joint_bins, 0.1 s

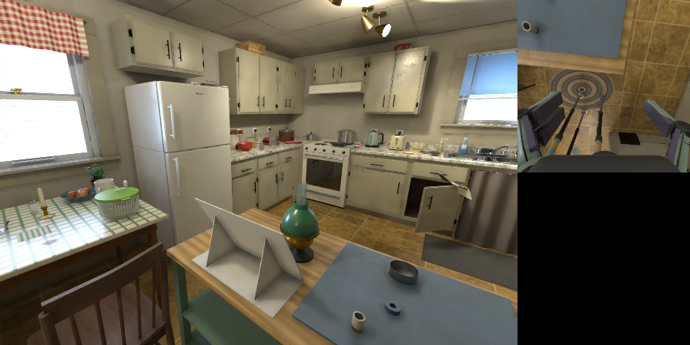R joints 78 110 -60 97 -63 115 -149, 615 -183 1101, 0 0 -100, 0 -100 0, 120. Torso joints 618. Base. Head 34 15. Camera 232 52 1397, 80 55 -26, 57 -82 0

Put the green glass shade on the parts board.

129 128 128 128 128 128 128 255 128 142 138 128 128 128
